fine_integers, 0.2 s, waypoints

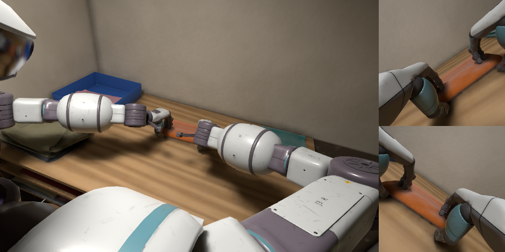R 798 -67 32, 29 8 -95, 94 15 30, 40, tips 21 28 153, 30 88 155, 6 88 154. L 792 116 31, 30 -5 -95, -95 7 -31, 39, tips 21 -28 153, 30 -88 155, 6 -88 154. Base. Camera 19 -249 683, 77 24 -58, 36 -93 9
79784,-6739,3164,19084,22467,3720,3961,2117,2780,15314,3005,8786,15456,569,8775,15401,79223,11552,3081,-19892,21519,-3670,3929,2092,-2809,15329,2974,-8799,15481,568,-8759,15443,0,0,0

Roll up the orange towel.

79729,-6726,2903,19088,22470,3711,4050,2134,2788,15316,3002,8794,15455,572,8783,15401,79200,11584,3122,-19939,21551,-3587,3914,2114,-2773,15329,2967,-8726,15478,571,-8762,15450,-9,-16,-2
